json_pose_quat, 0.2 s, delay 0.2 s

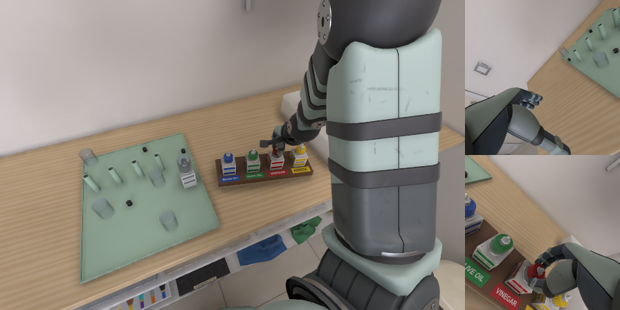R 428 -411 104, -1 0 -100, 86 -51 -1, 21, tips 12 23 104, 21 56 105, 6 56 105, -8 35 49. L 457 326 204, 0 0 -100, -100 0 0, 81, tips 13 10 103, 18 -89 104, 3 -89 105, -11 -90 102. Base. Head -33 48. Camera 119 -43 599, 56 -36 -75, -54 -84 0
{"right": {"position": [0.428, -0.411, 0.104], "rotation": [0.005, -0.868, -0.497, 0.005], "gripper": 0.021, "thumb": [0.012, 0.023, 0.104], "index": [0.021, 0.056, 0.105], "middle": [0.006, 0.056, 0.105], "ring": [-0.008, 0.035, 0.049]}, "left": {"position": [0.457, 0.326, 0.204], "rotation": [0.000, 0.707, -0.707, -0.001], "gripper": 0.081, "thumb": [0.013, 0.010, 0.103], "index": [0.018, -0.089, 0.104], "middle": [0.003, -0.089, 0.105], "ring": [-0.011, -0.090, 0.102]}, "base": [0.000, 0.000, 0.000], "head": [-0.574, 0.845]}

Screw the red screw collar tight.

{"right": {"position": [0.428, -0.410, 0.103], "rotation": [0.001, -0.995, -0.103, 0.000], "gripper": 0.006, "thumb": [0.016, 0.042, 0.098], "index": [0.019, 0.046, 0.102], "middle": [0.005, 0.047, 0.101], "ring": [-0.008, 0.035, 0.047]}, "left": {"position": [0.457, 0.326, 0.203], "rotation": [0.001, 0.707, -0.707, 0.000]}}
